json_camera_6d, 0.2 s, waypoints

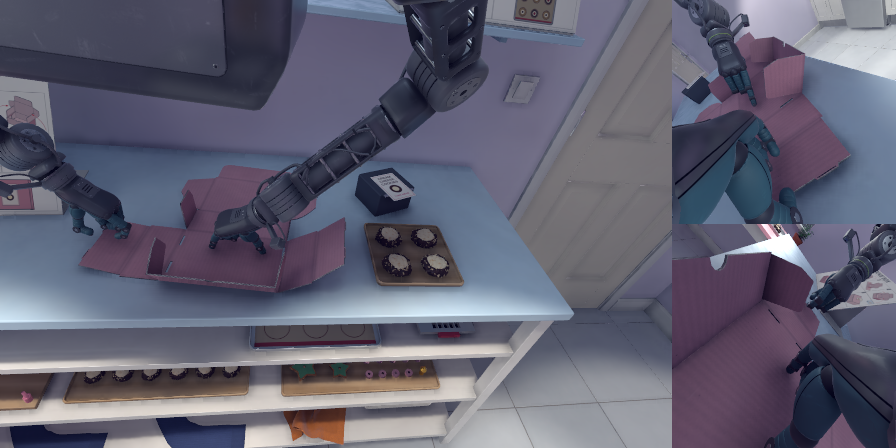R -229 54 844, -15 53 83, -99 -13 -9, 71, tips 15 -13 122, 15 101 125, 6 44 74, -10 40 66. L -501 29 800, -15 75 65, -99 -14 -7, 27, tips 16 -19 106, 16 -78 108, 6 -44 75, -10 -40 66. Base. Camera 624, 13 -76 -64
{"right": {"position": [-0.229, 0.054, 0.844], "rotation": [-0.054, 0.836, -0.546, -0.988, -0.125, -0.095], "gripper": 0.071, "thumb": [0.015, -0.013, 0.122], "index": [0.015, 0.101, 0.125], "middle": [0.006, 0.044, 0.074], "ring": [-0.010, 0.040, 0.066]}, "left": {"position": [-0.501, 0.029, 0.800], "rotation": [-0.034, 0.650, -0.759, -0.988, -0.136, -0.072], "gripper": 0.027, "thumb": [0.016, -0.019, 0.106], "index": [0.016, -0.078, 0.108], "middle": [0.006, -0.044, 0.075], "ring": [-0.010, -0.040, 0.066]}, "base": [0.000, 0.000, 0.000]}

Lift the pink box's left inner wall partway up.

{"right": {"position": [-0.226, 0.061, 0.850], "rotation": [-0.049, 0.833, -0.550, -0.989, -0.117, -0.090], "gripper": 0.056, "thumb": [0.019, -0.008, 0.123], "index": [0.018, 0.093, 0.127], "middle": [0.006, 0.044, 0.074], "ring": [-0.010, 0.040, 0.066]}, "left": {"position": [-0.508, 0.040, 0.809], "rotation": [-0.033, 0.644, -0.765, -0.998, -0.061, -0.009], "gripper": 0.029, "thumb": [0.016, -0.017, 0.106], "index": [0.015, -0.078, 0.108], "middle": [0.006, -0.044, 0.075], "ring": [-0.010, -0.040, 0.066]}, "base": [0.000, 0.000, 0.000]}
